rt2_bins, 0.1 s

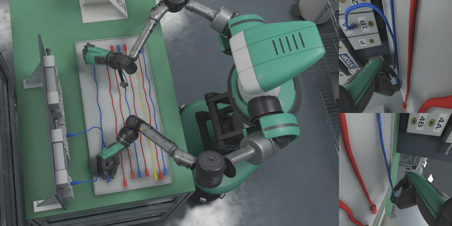R 664 -293 44, 11 -84 -53, 99 11 4, 1, tips 14 35 124, 16 57 126, 7 45 66, -10 42 59, -21 41 53. L 668 221 14, 10 84 -53, -100 9 -4, 4, tips 14 -33 124, 15 -61 127, 7 -44 74, -10 -40 66, -22 -39 60. Base. Camera 720 570 1592, -19 -33 -93, -97 20 13

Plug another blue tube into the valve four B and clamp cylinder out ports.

0 128 128 128 128 128 128 255 128 128 128 128 128 128 128 128 128 128 128 128 128 128 128 128 128 128 128 128 128 255 127 126 128 128 131 128 128 128 128 128 128 128 128 128 128 128 128 128
